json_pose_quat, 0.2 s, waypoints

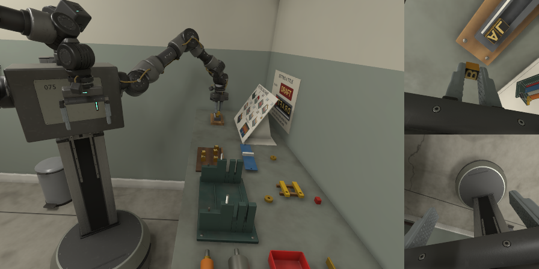R 315 31 253, 0 0 -100, 0 -100 0, 110. L 5 799 103, 0 0 -100, 13 99 0, 20. Base. Camera 1066 -3 517, -77 50 -41, 53 85 4
{"right": {"position": [0.315, 0.031, 0.253], "rotation": [0.000, -1.000, 0.000, 0.000], "gripper": 0.110}, "left": {"position": [0.005, 0.799, 0.103], "rotation": [0.002, 0.065, 0.998, -0.002], "gripper": 0.020}, "base": [0.000, 0.000, 0.000]}

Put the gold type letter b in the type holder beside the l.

{"left": {"position": [-0.067, 0.848, 0.091], "rotation": [-0.001, 0.266, 0.964, -0.002], "gripper": 0.000}, "base": [-0.001, 0.000, 0.001]}
